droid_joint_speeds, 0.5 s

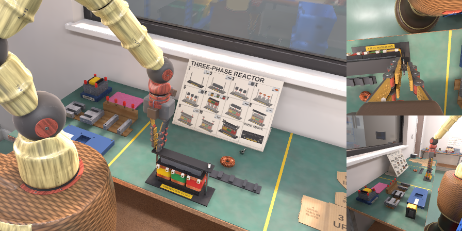R joints 30 -24 62 106 0 37 152, 340 -177 162, -1 0 -100, 1 100 0, 13. Torso joints 258. Base. Camera -445 -601 878, 75 35 -56, 46 -89 6

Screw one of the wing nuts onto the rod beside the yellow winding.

[0.00, 0.00, -0.01, 0.01, 0.01, 0.00, 0.31, 1.00, 0.000, 0.000, 0.000, 0.000]
